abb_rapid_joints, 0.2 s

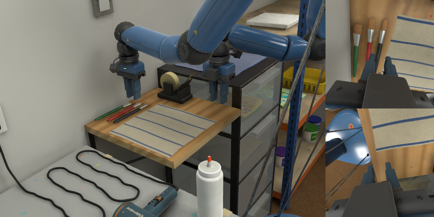R joints -41 -4 114 0 -110 -46, 324 -2 79, 0 1 -100, 100 -5 0, 28. L joints -12 32 63 0 -95 -81, 611 104 72, 0 0 -100, -100 5 0, 24. Torso joints 730. Base. Camera -195 931 579, 57 -69 -44, -79 -60 -7
T_ROB_R: MoveAbsJ [-40.9,-3.8,113.5,0.4,-109.6,-45.9], vmax, fine, tool0;
T_ROB_R: g_MoveTo 27.7;
T_ROB_L: MoveAbsJ [-11.8,31.9,62.9,0.2,-94.9,-80.8], vmax, fine, tool0;
T_ROB_L: g_MoveTo 24.1;
Set_torso [730.3];
Set_base [0.0,0.0,0.0];

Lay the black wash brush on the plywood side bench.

T_ROB_R: MoveAbsJ [-40.9,-3.4,115.2,0.4,-111.6,-45.9], vmax, fine, tool0;
T_ROB_L: MoveAbsJ [-11.8,31.8,65.0,0.2,-96.9,-80.8], vmax, fine, tool0;
Set_torso [707.0];
Set_base [-0.1,0.0,0.0];
